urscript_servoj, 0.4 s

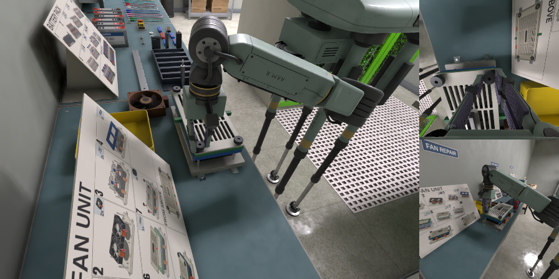R joints -83 108 70 95 69 107 -103, 632 254 119, 0 0 -100, 100 -10 0, 24. Torso joints 567. Base. Camera 769 623 513, -29 -65 -70, -94 31 9
servoj([-1.4508, 1.8834, 1.2245, 1.6665, 1.2051, 1.8696, -1.8020])
rq_move(204)
set_torso([0.567])
set_base([0.000, 0.000, 0.0000])

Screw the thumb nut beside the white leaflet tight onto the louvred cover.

servoj([-1.4487, 1.8845, 1.2290, 1.6609, 1.2066, 1.8628, -0.7892])
rq_move(214)
